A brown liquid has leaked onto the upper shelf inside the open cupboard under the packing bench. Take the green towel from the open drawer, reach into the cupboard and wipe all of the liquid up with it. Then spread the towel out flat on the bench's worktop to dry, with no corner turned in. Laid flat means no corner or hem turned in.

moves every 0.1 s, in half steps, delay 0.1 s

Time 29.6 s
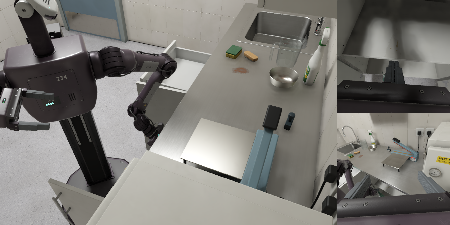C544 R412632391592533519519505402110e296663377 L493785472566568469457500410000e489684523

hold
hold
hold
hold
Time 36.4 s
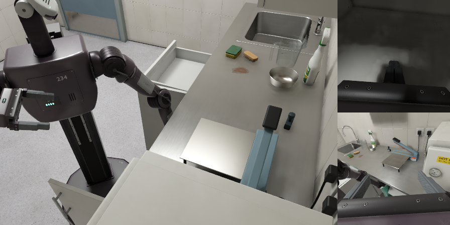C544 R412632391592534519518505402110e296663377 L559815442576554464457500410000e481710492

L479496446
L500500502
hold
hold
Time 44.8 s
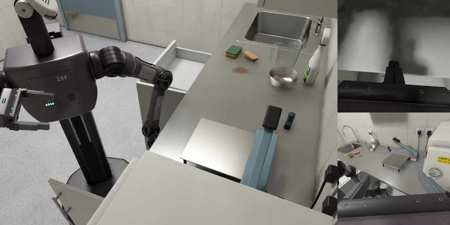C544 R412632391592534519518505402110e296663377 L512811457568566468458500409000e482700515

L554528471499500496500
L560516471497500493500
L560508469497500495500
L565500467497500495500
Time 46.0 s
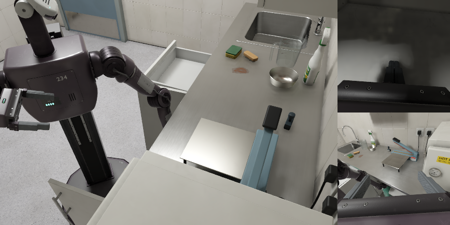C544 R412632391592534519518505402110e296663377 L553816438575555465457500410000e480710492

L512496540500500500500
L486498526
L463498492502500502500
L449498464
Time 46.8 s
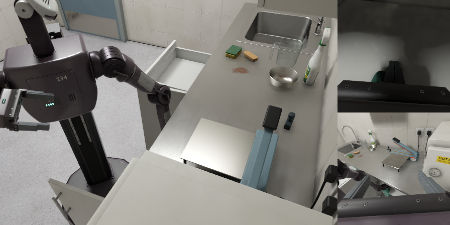C544 R412632391592533519518505402110e296663377 L541816438574558465458500409000e481709498

L439500544503500505500
L439498544503500507500
L439492544501500506500
L439482544501500504500
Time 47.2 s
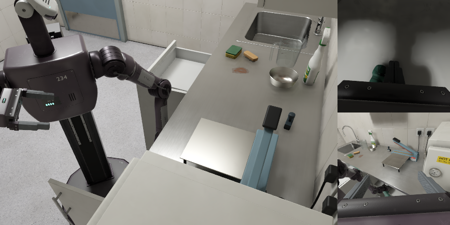C544 R412632391592533519519505402110e296663377 L527815447571563467457500409000e481705506

L433464540503500505500
L434444536
L432436536502500502500
L432434536502500502500
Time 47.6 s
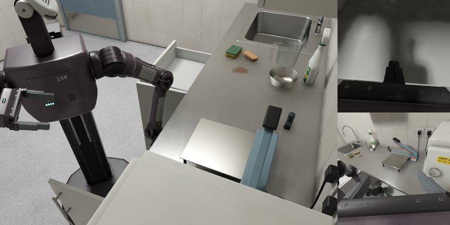C544 R412632391592533519519505402110e296663377 L513806456569565468457500409000e484698515

L432432536502500502500
L432432536
L432434536500500502500
L437438535500500502500
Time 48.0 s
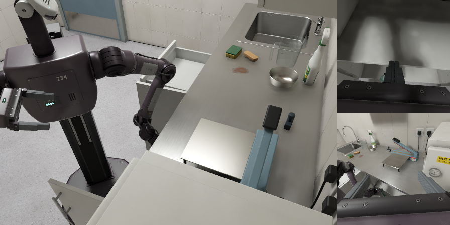C544 R412632391592533519519505402110e296663377 L497792464567568469458500409000e487690520

L462462522
L490486506500500498500
L500498500
hold
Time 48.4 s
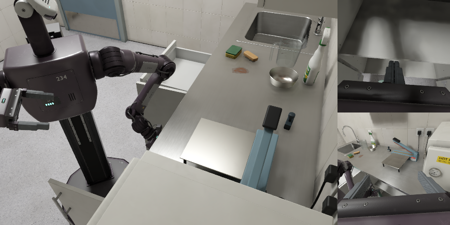C544 R411632391592533519519505402110e296663377 L491785468566568469458500409000e487687523

hold
hold
hold
hold
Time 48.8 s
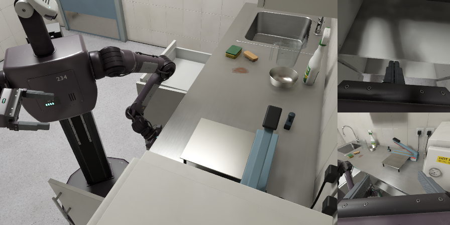C544 R412632391592533519519505402110e296663377 L491785468566568469458500409000e487687523

hold
hold
hold
hold
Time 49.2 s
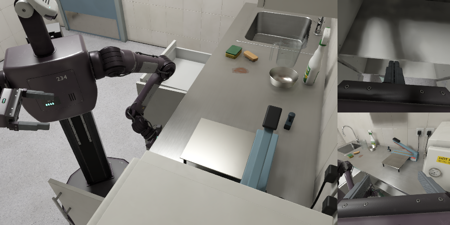C544 R412632391592533519519505402110e296663377 L491785468566568469458500409000e487687523

R498494502 L500494500
R498482502e500484500 L500482500e503482497
R498468502e500468500 L500468502e500468498
R497458503e500458500 L498458502e500458500
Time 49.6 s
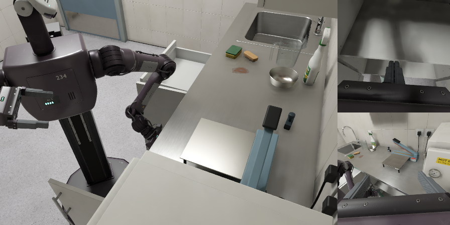C544 R412629391592533519519505402110e296662377 L491782468566568469457500409000e487685523

R497450503e503452497 L498448502e504454501
R498448502e505452497 L500448500e506454499
R500456502e502458498 L500456500e502458498
R500458502e502458500 L500458500e500458500
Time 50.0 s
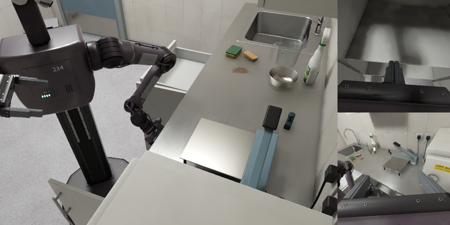C544 R411619391592533519518505402110e297651377 L491772468566568469457500409000e488676523

R497458503e500458500 L500458502e500458500
R495460503e500460500 L498458502e500460500
R498458502e500460500 L498458502e500460500
R498458502e500458500 L498458502e500458500
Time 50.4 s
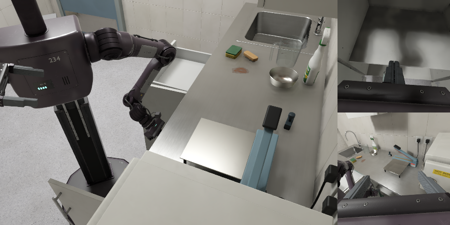C544 R411610391592534519519505402110e297642377 L491762468566568469458500409000e488666523

R498458502e500460500 L500460502e500458500
R498460502e500460500 L500458500e500458500
R497464503e498462502 L500462500e498462502
R497474503e495470505 L498474502e496470501
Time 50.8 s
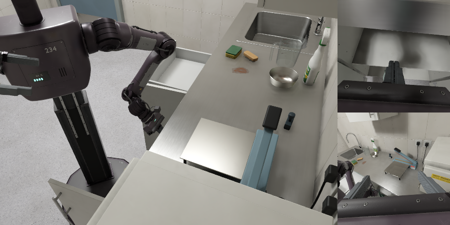C544 R412601391592533519519505402110e297633377 L491753468566568469457500409000e488657523

R498488502 L498488502
hold
hold
hold
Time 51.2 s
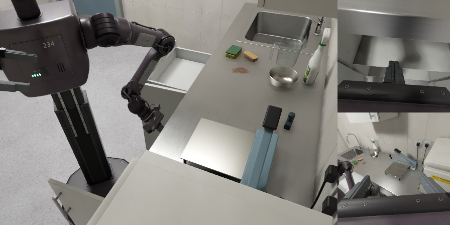C544 R411599391592534519518505402110e296629378 L491751468566568469458500409000e487653523

hold
hold
hold
hold
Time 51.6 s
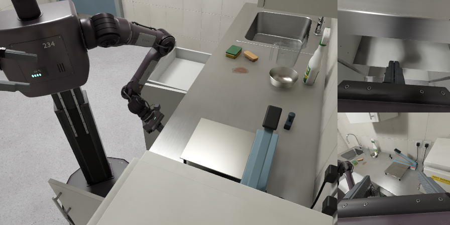C544 R412598391592533519518505402110e296629377 L491751468566568469458500409000e487653523

hold
hold
hold
hold
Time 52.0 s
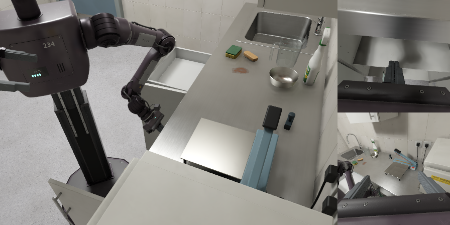C544 R412598391592533519519505402110e296629377 L491751468566568469458500409000e487653523

hold
hold
hold
hold
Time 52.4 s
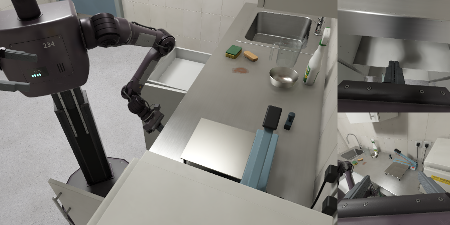C544 R412598391592533519519505402110e296629377 L491751468566568469458500409000e487653523

hold
hold
hold
hold
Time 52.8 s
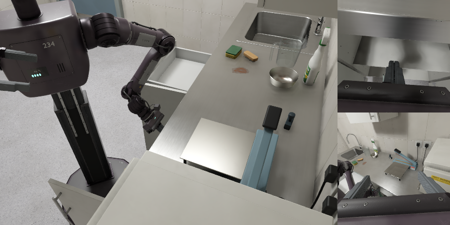C544 R412598391592533519519505402110e296629377 L491751468566568469458500409000e487653523

hold
hold
hold
hold
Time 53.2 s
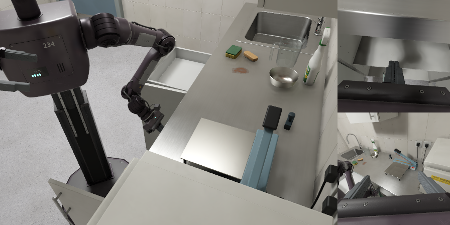C544 R412598391592533519519505402110e296629377 L491751468566568469458500409000e487653523

hold
hold
hold
hold
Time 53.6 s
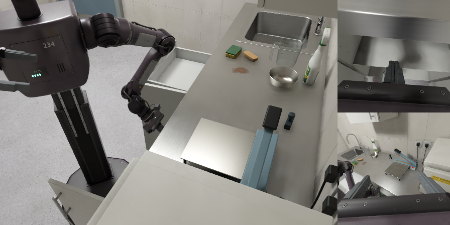C544 R412598391592533519519505402110e296629377 L491751468566568469458500409000e487653523

hold
hold
hold
hold
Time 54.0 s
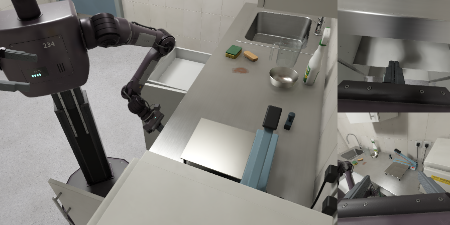C544 R412598391592533519519505402110e296629377 L491751468566568469458500409000e487653523

hold
hold
hold
hold
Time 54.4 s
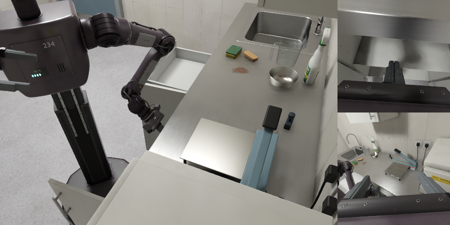C544 R412598391592533519519505402110e296629377 L491751468566568469458500409000e487653523

hold
hold
hold
hold
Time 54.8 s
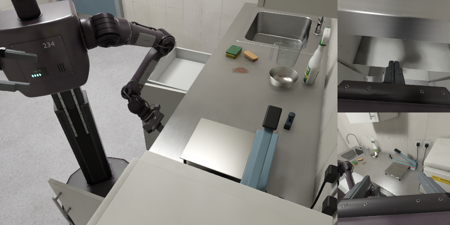C544 R412598391592533519519505402110e296629377 L491751468566568469458500409000e487653523

hold
R497498503500500500460 L470478469494514507500
R497498503500500500460 L441456433487526511500
R498498502500500500460 L434448421485530513500
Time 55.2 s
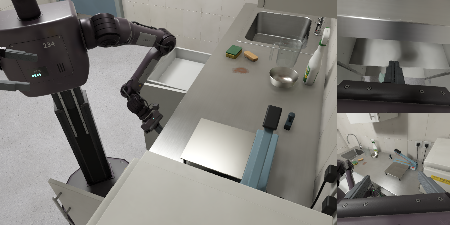C544 R412598391592534519519505402110e296629377 L487748463562569462451496413000e488652522

L436448420487532513500
R498500502500500500460 L440448421487532513500
R500500502500500500460 L442448419485532513500
R499498504500500500460 L447446416485532513500
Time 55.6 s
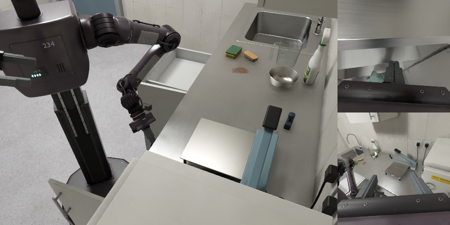C544 R411598391592534519518505402068e296629377 L473737445543570443433482428000e493648519

R497498503500500500463 L451444415487532513500
L458442415487534511500
L465438412485534511500
L477436411488532510500
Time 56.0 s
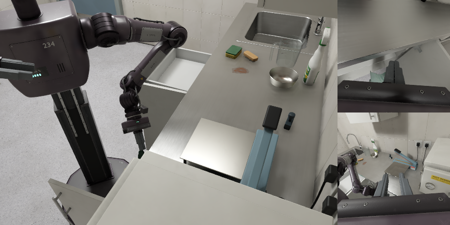C544 R412598391592534519518505402024e296629377 L463724426521566428420469449000e500640514

L489436413490530508500
L501434416490528506500
L512432419493526505500
L527430426496522501500
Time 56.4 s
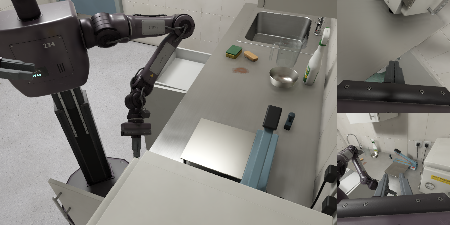C544 R412598391592534519518505402024e296629377 L462710406500561420413461470000e507627506

L537428435497518497500
L542426442499512496500
L544420449503510495500
L544414459506508491500
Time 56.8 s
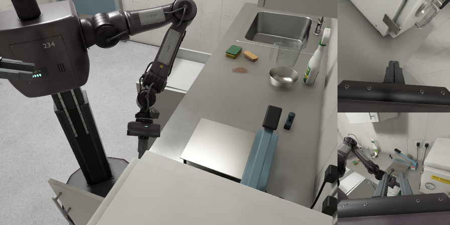C544 R412598391592534519518505402024e296629377 L470694391492560420409462481000e509612502

L542410467507504489500
L538406476507502487500
L535402483507502485500
L528400494507500485500
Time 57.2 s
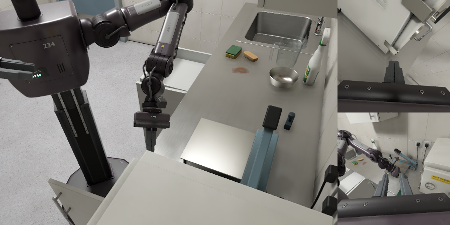C544 R412598391592534519518505402024e296629377 L480674384495565424406472483000e507599502

L524396501507498487500
L520396511507498487500
L518396519505498487500
L515396526503500488500
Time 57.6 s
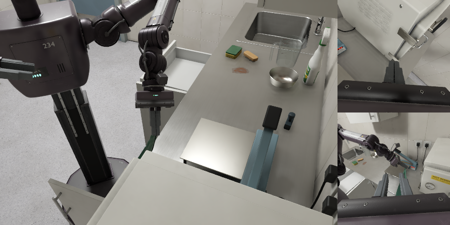C544 R412598391592534519518505402024e296629377 L485652385502569427404482480000e501587506

R500506502498500502500 L513398534503500488500
R513540505493494511500 L512400540503500488500
R526578510491490523500 L509402543500500490500
R532594511490488524500 L510404545496500491500e456490551
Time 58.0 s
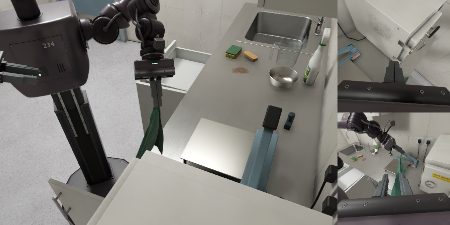C544 R414605391589540521521503402024e297629377 L488629392509569428402491480000e492579516

R532596513492488519500 L509406549495500493500e453496553
R527596516495492515500 L506408557495500493500
R525594518495492511500 L503408560494502492500
R524590520497492505500 L502408562492502492500e474530541
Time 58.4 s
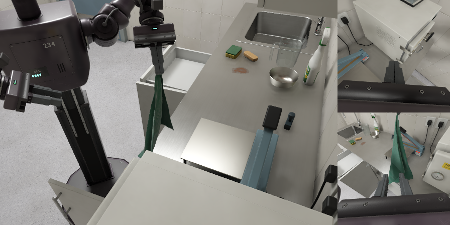C544 R422629395580554526530501405024e305633374 L491606405513565425402497480000e479580532

R525592518498494502500 L502412562491502494500e487536532
R525592518 L502414564491504496500e481530531
R525590516501498496500 L502422562493504496500e484524525
R527588516501498494500 L499452539495502497500e496514509
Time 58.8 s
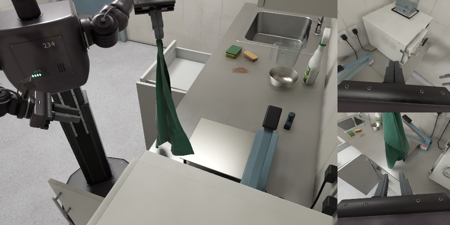C544 R427647398579554528533501406024e306640376 L491589418514560421402499482000e476586538

R528588512501498494500 L497484512
R531588507501498494500
R532584505501500496500
R518550504
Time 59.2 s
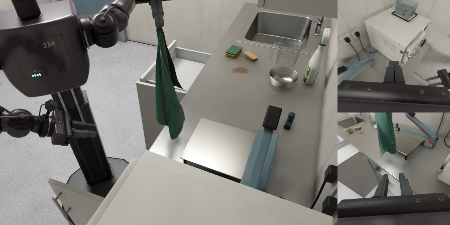C544 R435667400581550530535501406024e307652381 L492585421514559420402500483000e475589539

hold
R495498503
hold
hold
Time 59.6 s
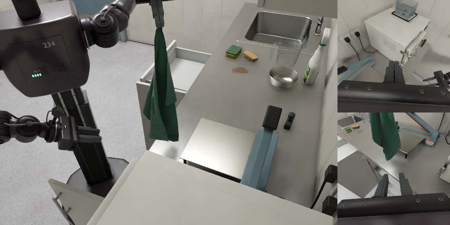C544 R436671401581550530534500406024e308655383 L492585421514559420402499483000e475589540

hold
hold
R496496501
hold
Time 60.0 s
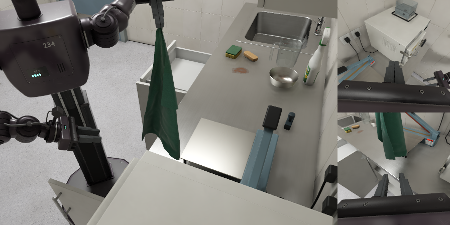C544 R436671400581550530534500406024e308655383 L492586420514559420402499483000e475589539

hold
hold
hold
E499499
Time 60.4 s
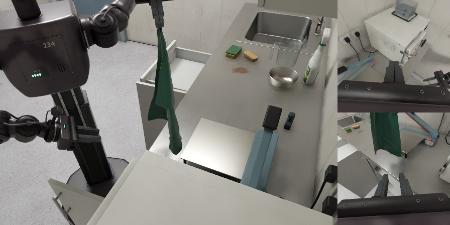C544 R436671400581550530534500406024e307655383 L492585421514559420402500483000e475589539

E483494
E454483
E422472
E400463
